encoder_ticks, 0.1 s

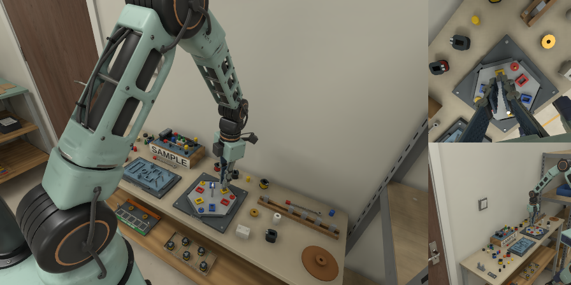R joints -11 31 5 111 -4 38 26, 470 113 915, -1 -1 -100, -14 -99 1, 9. Torso joints 387. Base. Camera 58 -297 1467, 54 63 -56, 78 -62 6
1927,2404,2102,3314,1999,2480,2347,9,387,0,0,2048

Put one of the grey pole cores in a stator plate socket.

1931,2409,2101,3312,1998,2477,2343,0,387,0,0,2048
